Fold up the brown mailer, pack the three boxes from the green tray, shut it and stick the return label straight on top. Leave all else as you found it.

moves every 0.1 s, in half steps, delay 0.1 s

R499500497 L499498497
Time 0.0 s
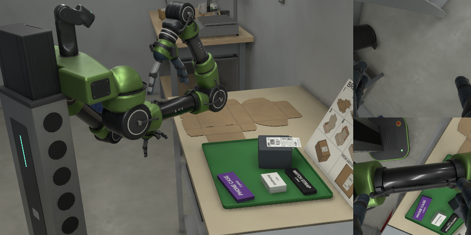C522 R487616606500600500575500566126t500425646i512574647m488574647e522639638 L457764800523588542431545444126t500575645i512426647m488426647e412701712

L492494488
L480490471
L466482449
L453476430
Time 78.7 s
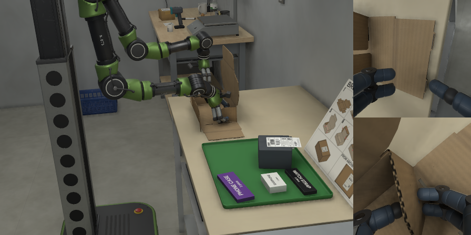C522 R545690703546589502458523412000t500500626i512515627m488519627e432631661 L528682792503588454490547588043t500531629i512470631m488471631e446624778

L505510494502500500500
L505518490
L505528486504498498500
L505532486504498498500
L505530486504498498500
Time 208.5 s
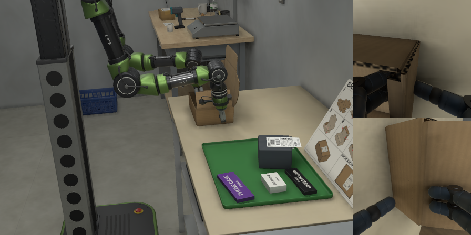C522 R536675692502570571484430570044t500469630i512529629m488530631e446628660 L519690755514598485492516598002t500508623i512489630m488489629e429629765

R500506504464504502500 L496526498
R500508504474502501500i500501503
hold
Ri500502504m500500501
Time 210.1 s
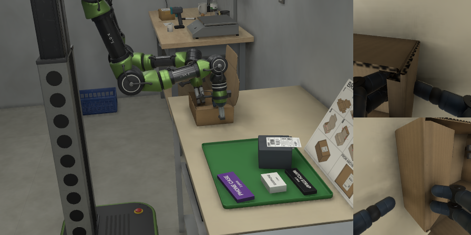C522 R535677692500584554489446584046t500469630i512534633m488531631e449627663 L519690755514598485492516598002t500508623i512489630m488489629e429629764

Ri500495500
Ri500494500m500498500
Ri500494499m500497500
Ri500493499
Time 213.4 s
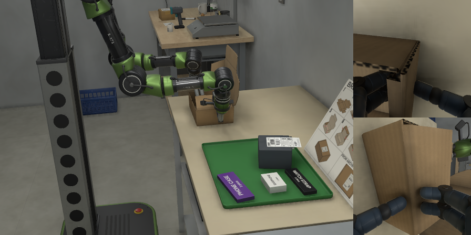C522 R534675697492552585495414552017t500484628i512518630m488517630e452627658 L519690755514598485492516598002t500508623i512489630m488489629e429629765

R502502500t500503499
R502506500i500499500
Rm500498500
R500508500i500499500
Rm500497499
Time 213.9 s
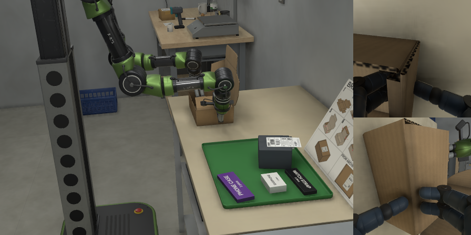C522 R535675697492552585495414552014t500486627i512517630m488518630e452627658 L519690755514598485492516598002t500508623i512489630m488489629e429629765

R500508500i500498500m500496499
R500506500t500500501
Ri500498499
Rm500496498
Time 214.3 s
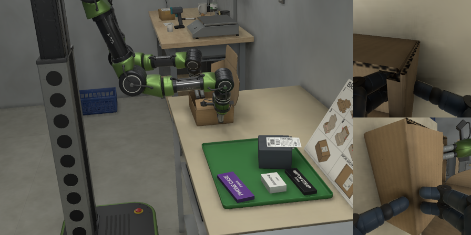C522 R535675697492552585495414551013t500487627i512518630m488517630e452627658 L519690755514598485492516598002t500508623i512489630m488489629e429629765

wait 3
R500510500
R500516500
R500520500
R500520502t500499501
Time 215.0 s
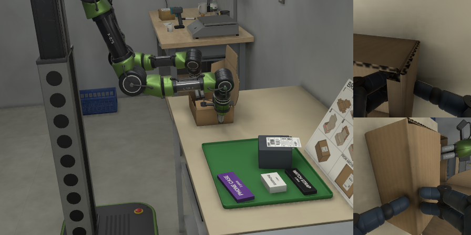C522 R535676696492552585495414551013t500487628i512518630m488518630e452627658 L519690755514598485492516598002t500508623i512489630m488489629e429629764

R500520502
R500520502i500496499
R500520502
R500520502
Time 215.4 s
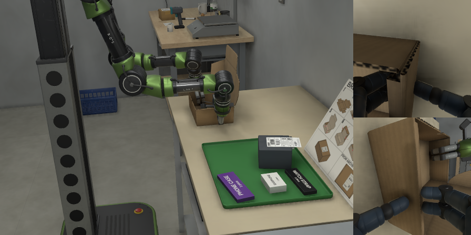C522 R535678696492552585495414551015t500487628i512520630m488519630e453626658 L519690755514598485492516598002t500508623i512489630m488489629e429629764

R500522504
R500522504t500501500i500495499m500494499
R500524504 L496528500
R500524504
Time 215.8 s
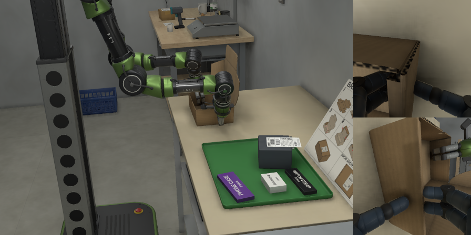C522 R535679696493551585494414551017t500487628i512522630m488522630e453626658 L519690755514598485492516598002t500508623i512489630m488489629e429629764

R500524504
R497526506i500492499m500491499
Rt500501499i500491498m500490498
R497526506i500490498m500489498
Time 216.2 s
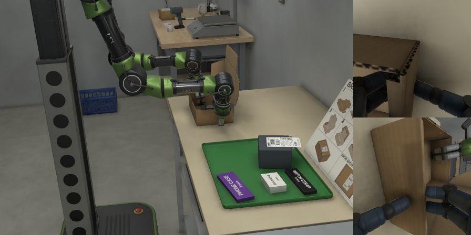C522 R535679696493551586494414551018t500489627i512524631m488524631e453626658 L519690755514598485492516598002t500508623i512489630m488489629e429629764

R498526504t500501499i500489498
R498526504t500502499m500487497
Ri500488497
Rt500502499i500487497m500486497
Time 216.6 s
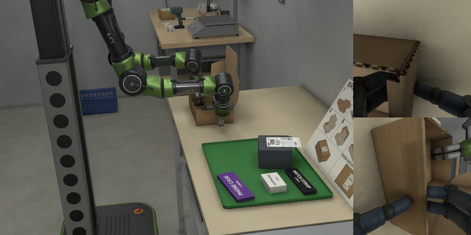C522 R535680697493551586494414551019t500489626i512525631m488525631e453626658 L519690755514598485492516598002t500508623i512489630m488489629e429629764

Rt500503499
Ri500486497
Rm500485496
R498524504496500502500i500490498m500489498
R497522506486502499500t500501500i500496500m500496500
R497522508472502497500t500499500i500500501m500500501
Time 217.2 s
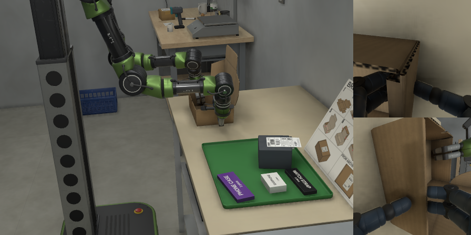C522 R535680697493552585494414551018t500490626i512526631m488525631e453626658 L519690755514598485492516598002t500508623i512489630m488489629e429629764

R495518512458502494500t500496501i500501500m500501500
R495514514448502493500i500499499m500499499
R495510512443502490500
R495510510439502490500t500500502i500501500m500501500
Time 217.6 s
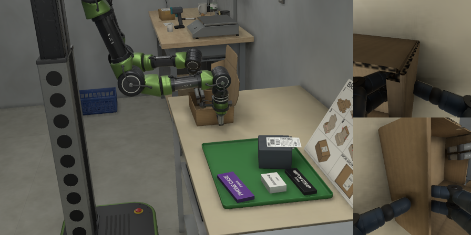C522 R535682697496569572491428569024t500489625i512530632m488530632e450627661 L519690755514598485492516598002t500508622i512489630m488489629e429630765

R497512508439502490500
R499514506441504490500
R499512506453504491500i500499500
R500512504464502494500
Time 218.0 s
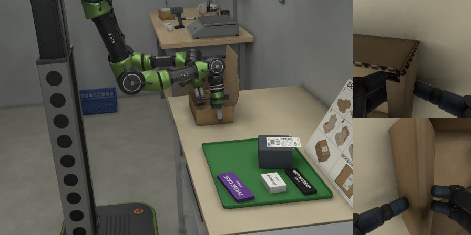C522 R534683697502591542489458590027t500488627i512532631m488531632e449627666 L519690755514598485492516598002t500508622i512489630m488489629e429629765

R500510504480500496500t500501500i500498500
R500508504490500499500t500502499i500497500m500499500
hold
Rt500503499m500498500
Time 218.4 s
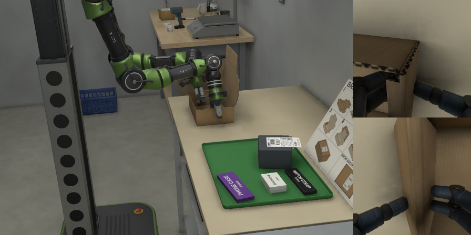C522 R534684697506596528489473596027t500488627i512532631m488531632e449627668 L519690755514598485492516598002t500508622i512489630m488489629e429629765

Rt500504498i500496500m500497500
Rt500505498
hold
Rt500505498i500496500m500497500
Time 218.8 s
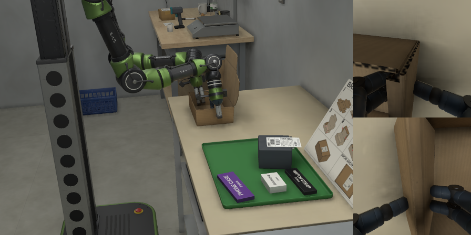C522 R534684697506596527489473596026t500488626i512531632m488530632e449627668 L519690755514598485492516598002t500508622i512489630m488489629e429629765

Rt500506497
R500506504i500496499
Rt500506496i500496499m500497499
R500512504496500500500t500506497
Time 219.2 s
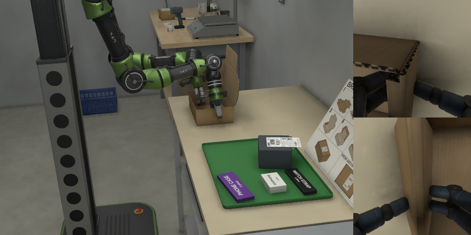C522 R534684697506596527489473596024t500489626i512530632m488529632e449627668 L519690755514598485492516598002t500508622i512489630m488489629e429629765

R500518504490500501500t500504499i500499500m500499500
R500528504484502500500t500501501i500501501m500501501
R498536504480502502500t500499502i500502501m500503501
R500536504482502502500t500498502i500502501
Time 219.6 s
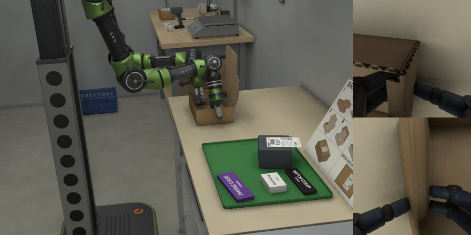C522 R534686696506597523489478597022t500490625i512530632m488529632e450627669 L519690755514598485492516598002t500508622i512489630m488489629e429629765

R500528502486500501500t500501500i500499500m500499500
R500518500t500507497i500494499m500494499
R500510500496500500500t500511493i500490497m500490497
hold
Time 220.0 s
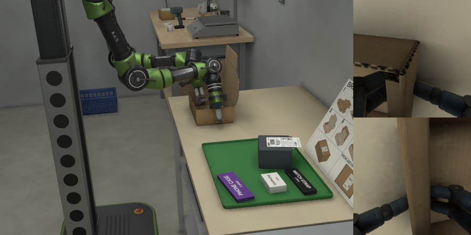C522 R534691696505599514490486599025t500489626i512531632m488531632e451626671 L519690755514598485492516598002t500508622i512489630m488489629e429629765

Ri500490497m500491497
Rt500508495i500492498m500493498
Rt500505498i500496499m500496499
Rm500497500
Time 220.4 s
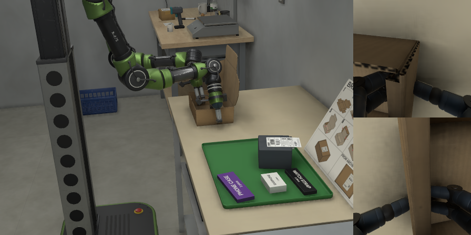C522 R534691696506599514490487599023t500490625i512530631m488529632e451626671 L519690755514598485492516598002t500508622i512489630m488489629e429629765

R500506502t500510494i500491498m500492498
R500508500t500512491i500489496m500489496
Rt500514491i500486495m500487495
Rt500514491m500487495
Rt500514491
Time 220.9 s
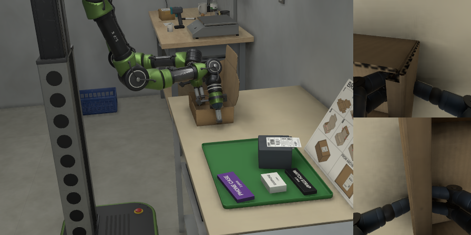C522 R534691696506599514490486599021t500491624i512529631m488529631e451626671 L519690755514598485492516598002t500508622i512489630m488489629e429629765

Ri500486495m500487495
Rt500514491
hold
Rt500513490i500491497m500491497
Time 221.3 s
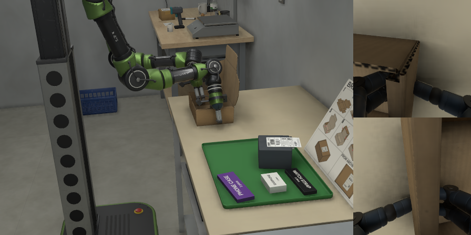C522 R534691695505599514490487599013t500494624i512524629m488524629e451626671 L519690755514598485492516598002t500508622i512489630m488489629e429629765

Ri500493498m500493498
Rt500512491
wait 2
R497498506m500494499
R498496504
R500494500t500515490i500491498m500491498
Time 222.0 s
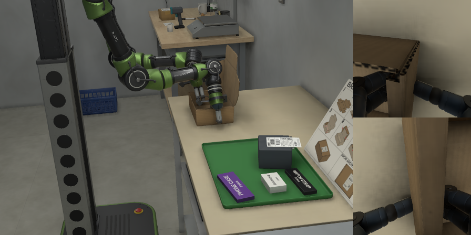C522 R534691695505599514490486599011t500495623i512523629m488523629e451626670 L519690755514598485492516598002t500508622i512489630m488489629e429629765

R500494500i500490498
Rm500490497
Rt500514489i500490497m500490497 L494526497
Rt500514490i500491498m500491498
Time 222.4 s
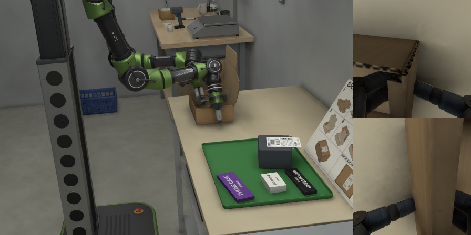C522 R534690695505599514490487599006t500498623i512520629m488521629e451626670 L519690755514598485492516598002t500508622i512489630m488489629e429629765

Ri500491498m500491498
Rt500514490
R499498506i500491497
hold
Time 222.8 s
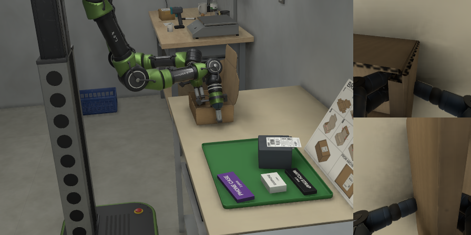C522 R534690694505599514490487599003t500500623i512519630m488519630e451626670 L519690755514598485492516598002t500508622i512489630m488489629e429629765

Ri500491496m500491496
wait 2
R499506506
R500512504
R498516504
R498516504
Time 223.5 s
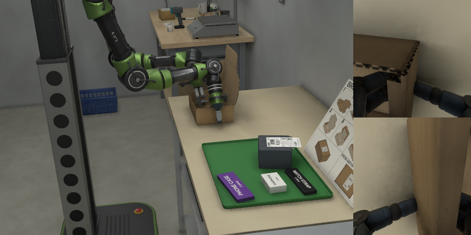C522 R535691694505599514490487599003t500500623i512519630m488520630e451626670 L519690755514598485492516598002t500508622i512489630m488489629e429629765

R498514504
hold
hold
R497506506t500509493i500492498m500493498
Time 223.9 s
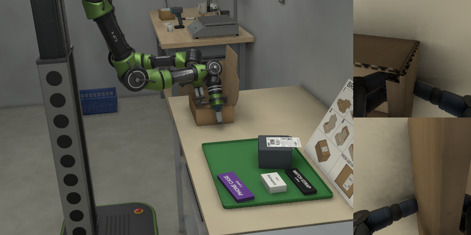C522 R535692694506599514490486599002t500500622i512520629m488520630e451626670 L519690755514598485492516598002t500508622i512489630m488489629e429629765

R497500506t500503498i500497500m500497500
R497496508t500499500i500501500m500501500
R497494508t500498500i500502500m500502500
R499494506t500498500i500503500m500503500
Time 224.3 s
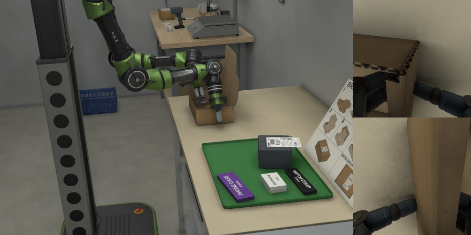C522 R534692694505599514490486599005t500498623i512520630m488520630e451626670 L519690755514598485492516598002t500508622i512489630m488489629e429629765

Rt500498499i500504500m500504500
Rt500484502i500506500m500506500
Rt500479503i500503500m500503500
Rt500482504i500499500m500499500
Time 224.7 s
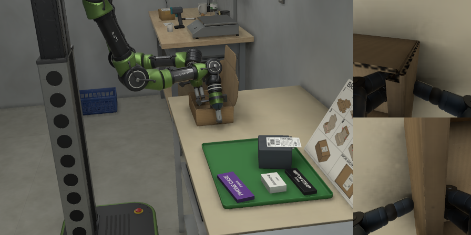C522 R534691695505599514490487599016t500491624i512524630m488525630e451626670 L519690755514598485492516598002t500508622i512489630m488489629e429629765

Rt500493503i500497500m500496500
hold
hold
hold
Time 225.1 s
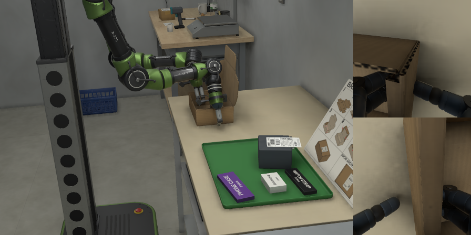C522 R534691695505599514490487599031t500475629i512523630m488523630e451626670 L519690755514598485492516598002t500508622i512489630m488489629e429629765

hold
R500474500502500500500t500504500i500497500m500496500
R500446500504500500500i500496500
R502426502506498499500t500504500i500496500m500496500
R502424502506498499500t500501500i500499500m500499500
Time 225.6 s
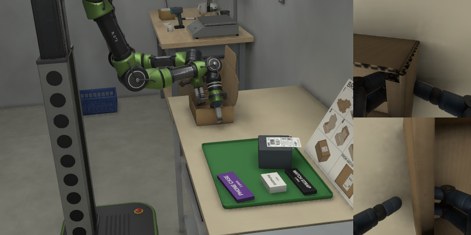C522 R534687695506599515490486599025t500479629i512521630m488520630e451626670 L519690755514598485492516598002t500508622i512489630m488489629e429629765

R504424500506498499500t500507496i500495498m500495498
R504430498508500501500t500502499i500499500m500499500
R503456490517500508500t500506498i500496499m500496499
R504490484525498513500t500499502i500500501m500500501
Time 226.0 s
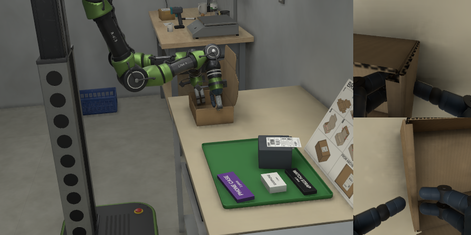C522 R535673695506598519489482598016t500484627i512517629m488516629e450626669 L519690755514598485492516598002t500508622i512489630m488489629e429629765

R502516484521498512500t500498502i500500501m500501501
R501526492
R500520498504500502500t500498501
hold
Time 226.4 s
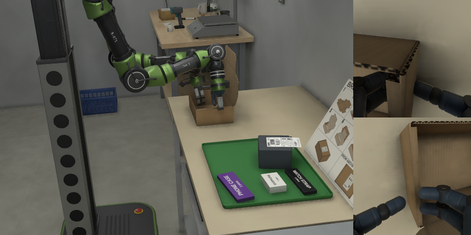C522 R535673693500595530490470595017t500483629i512517630m488516630e452626667 L519690755514598485492516598002t500508622i512489630m488489629e429629765

R500504500
hold
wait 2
R500506500
R500512500
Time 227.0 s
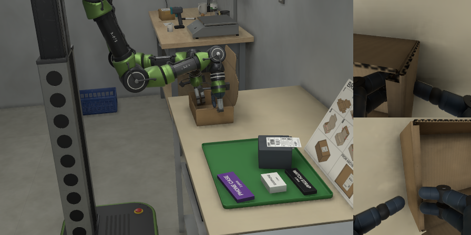C522 R535674693500595531490469595018t500482629i512517630m488517630e452626667 L519690755514598485492516598002t500508622i512489630m488489629e429629765

R500516500
R500520500i500500501
R500524500i500500502
R500524498m500501502
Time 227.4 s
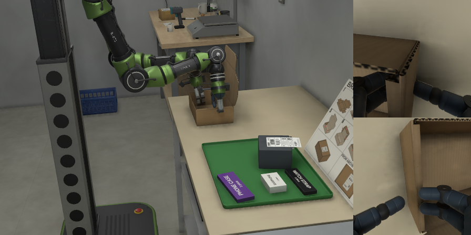C522 R535675693500595531490469595018t500482629i512517628m488517629e452626667 L519690755514598485492516598002t500508622i512489630m488489629e429629764

R500526498i500501504m500501503
R500526498i500501505m500501504
R500528498i500501506m500501505 L496528498
hold
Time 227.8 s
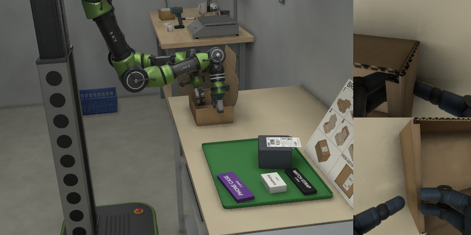C522 R535676694500595531490469594018t500482629i512517627m488517628e452626667 L519690755514598485492516598002t500508622i512489630m488489629e429629764

R500528498i500501507
R500530498i500501507m500501506
Ri500501508m500502506
Ri500501508m500502506
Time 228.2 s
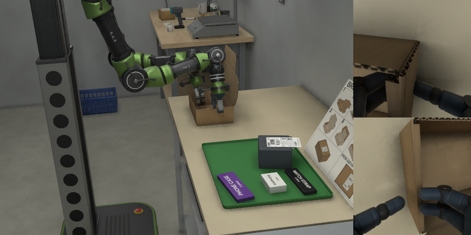C522 R535676694500595532489469594018t500482629i512517628m488517628e452626667 L519690755514598485492516598002t500508622i512489630m488489629e429629764

Ri500501508m500502506
Rm500502506
Ri500502508
R506502499500500500500i500501505m500501503
R505494494t500502499i500499502m500499501
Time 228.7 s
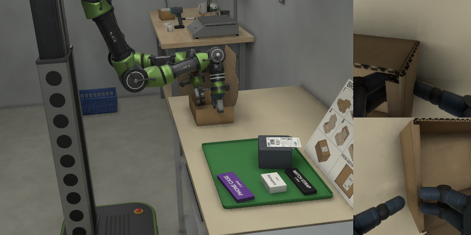C522 R535675693500595532489468594018t500482629i512517629m488517630e452626667 L519690755514598485492516598002t500508622i512489630m488489629e429629764

R503486486506500501500t500506498i500496499m500496498
R507476454532500505500t500501501i500498499m500499499
R510468419563500510500t500499501
R517470393585500513500m500501500 L494526497
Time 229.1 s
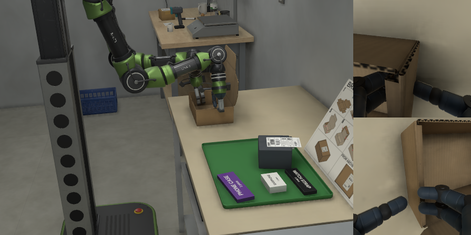C522 R535673691499593538490462592013t500485628i512515631m488515630e452627665 L519690755514598485492516598001t500508622i512489630m488489629e429630765

R525476388589500513500
R549482410575500510500
R578488442556500506500
R604494480532500503500
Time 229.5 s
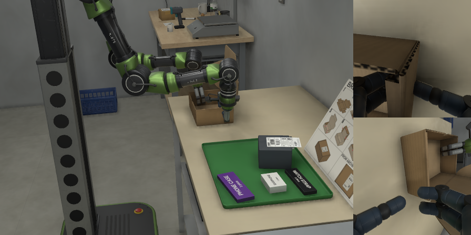C522 R540668673492562578495421561016t500483629i512515631m488516630e458624653 L519690755514598485492516598002t500508622i512489630m488489629e429629765

R613500511
R597504552
R568506579
R530504585
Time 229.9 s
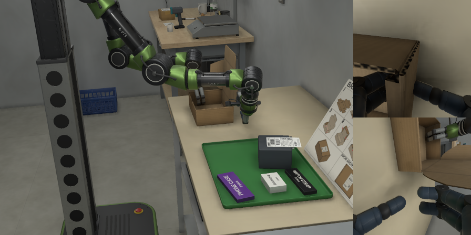C522 R558667673491549587496413549016t500483629i512515631m488516630e479613649 L519690755514598485492516598002t500508622i512489630m488489629e429629765

R503500571
R480498542
R468496517
R464496498
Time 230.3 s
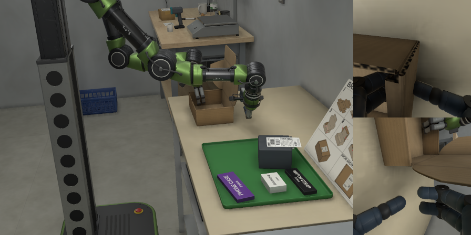C522 R561667686491550586496413550016t500483629i512515631m488516630e480612654 L519690755514598485492516598002t500508622i512489630m488489629e429629765

R465496492
R463498492
R460500496
R460502500
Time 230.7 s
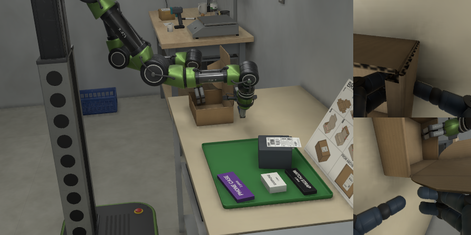C522 R555666685492550586496414550016t500483629i512515631m488516630e473617654 L519690755514598485492516598002t500508622i512489630m488489629e429629765

R459504504i500501500
R461504510
R460502516i500502500
R456502522i500503501
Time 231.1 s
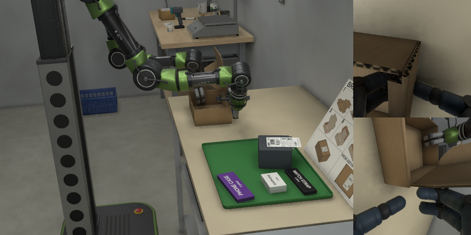C522 R548666685492550586496414550015t500483629i512514630m488516630e466621654 L519690755514598485492516598002t500508622i512489630m488488629e429629765

R451502527
R450498537
R453494548i500503502
R467486553i500503502
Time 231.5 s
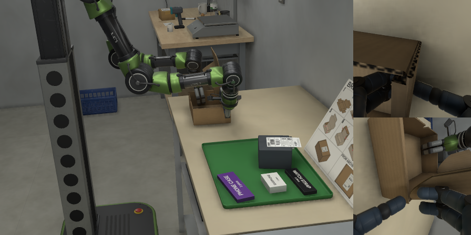C522 R540666689492550586496414550015t500483629i512515630m488516630e458625656 L519690754514598485493516598002t500508622i512489630m488488629e429629765

R482480555
R501476554i500503501
R513480556i500499500m500501501
R523486553 L494526499
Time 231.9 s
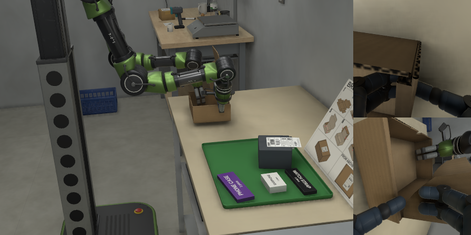C522 R536663698492550586496413550016t500483629i512518631m488515629e454626658 L519690755514598485493516598002t500508622i512489630m488488629e429629765

R531490549i500498499m500502502
R538494542
R539498532m500503502
R536500524
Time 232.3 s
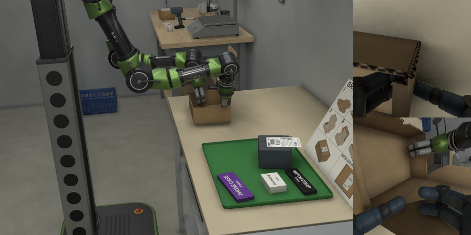C522 R540661706491550586496413550016t500483629i512516631m488515630e459624661 L519690754514598485493516598002t500507622i512489630m488488629e429629765

R530502517
R519502512
hold
R504500504
